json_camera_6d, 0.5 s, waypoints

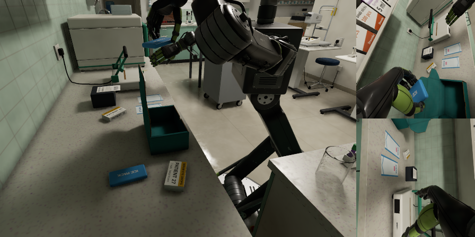R -102 -324 1193, -62 43 66, -60 29 -75, 96, tips 15 -12 123, 21 106 124, 4 106 125, -13 107 122, -28 104 102. L -43 -265 663, -14 95 28, 84 26 -48, 50, tips 15 -14 124, 21 -79 125, 4 -79 126, -12 -71 121, -28 -74 109. Base. Camera 464, 0 -87 -50
{"right": {"position": [-0.102, -0.324, 1.193], "rotation": [0.508, 0.858, -0.082, -0.602, 0.285, -0.746], "gripper": 0.096, "thumb": [0.015, -0.012, 0.123], "index": [0.021, 0.106, 0.124], "middle": [0.004, 0.106, 0.125], "ring": [-0.013, 0.107, 0.122], "little": [-0.028, 0.104, 0.102]}, "left": {"position": [-0.043, -0.265, 0.663], "rotation": [0.529, -0.162, 0.833, 0.836, 0.265, -0.480], "gripper": 0.050, "thumb": [0.015, -0.014, 0.124], "index": [0.021, -0.079, 0.125], "middle": [0.004, -0.079, 0.126], "ring": [-0.012, -0.071, 0.121], "little": [-0.028, -0.074, 0.109]}, "base": [0.000, 0.000, 0.000]}

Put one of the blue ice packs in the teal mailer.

{"right": {"position": [-0.103, -0.323, 1.193], "rotation": [0.508, 0.857, -0.081, -0.602, 0.286, -0.746], "gripper": 0.096, "thumb": [0.015, -0.012, 0.123], "index": [0.021, 0.106, 0.124], "middle": [0.004, 0.106, 0.125], "ring": [-0.013, 0.107, 0.122], "little": [-0.028, 0.104, 0.102]}, "left": {"position": [-0.035, -0.175, 0.724], "rotation": [0.200, -0.230, 0.952, 0.979, 0.092, -0.184], "gripper": 0.035, "thumb": [0.017, -0.032, 0.121], "index": [0.020, -0.069, 0.124], "middle": [0.004, -0.071, 0.124], "ring": [-0.012, -0.071, 0.121], "little": [-0.028, -0.074, 0.109]}, "base": [0.000, 0.000, 0.000]}
